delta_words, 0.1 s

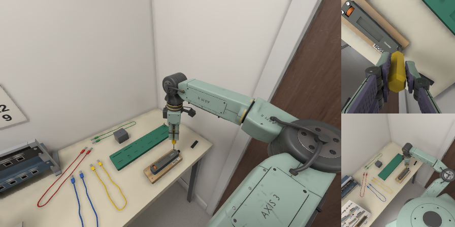R 16 410 428, 0 100 0, 10 0 100, 20. Base. Camera 566, 0 56 83, 100 0 0

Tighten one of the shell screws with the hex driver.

R down 1 cw 11 close 20
